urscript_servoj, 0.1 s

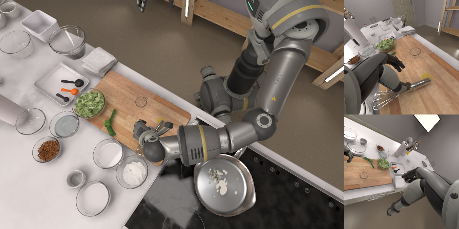R joints 130 17 -81 98 -98 97 -100, 539 41 370, 0 0 -100, 100 0 0, 81, tips 13 -10 103, 18 89 104, 3 90 105, -11 90 102, -24 88 86. L joints 88 56 -80 60 126 -70 -39, 640 332 82, -28 -31 -91, -74 67 -1, 40, tips 13 -13 104, 20 -67 106, 5 -64 105, -9 -34 55, -18 -33 50. Torso joints 240. Camera 601 595 788, -8 -39 -92, -98 20 0
servoj([2.2655, 0.3045, -1.4189, 1.7187, -1.7032, 1.6948, -1.7466]) # right
rq_move(0) # right
set_thumb([0.013, -0.010, 0.103]) # right
set_index([0.018, 0.089, 0.104]) # right
set_middle([0.003, 0.090, 0.105]) # right
set_ring([-0.011, 0.090, 0.102]) # right
set_little([-0.024, 0.088, 0.086]) # right
servoj([1.5362, 0.9720, -1.3961, 1.0549, 2.2045, -1.2296, -0.6846]) # left
rq_move(130) # left
set_thumb([0.013, -0.013, 0.104]) # left
set_index([0.020, -0.067, 0.106]) # left
set_middle([0.005, -0.064, 0.105]) # left
set_ring([-0.009, -0.034, 0.055]) # left
set_little([-0.018, -0.033, 0.050]) # left
set_torso([0.240])

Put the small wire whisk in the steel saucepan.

servoj([2.2643, 0.3058, -1.4194, 1.7187, -1.7036, 1.6939, -1.7476]) # right
servoj([1.5557, 0.9849, -1.4336, 1.0426, 2.2075, -1.2376, -0.7593]) # left
rq_move(148) # left
set_thumb([0.013, -0.019, 0.104]) # left
set_index([0.020, -0.064, 0.105]) # left
set_middle([0.005, -0.061, 0.105]) # left
set_little([-0.018, -0.033, 0.049]) # left
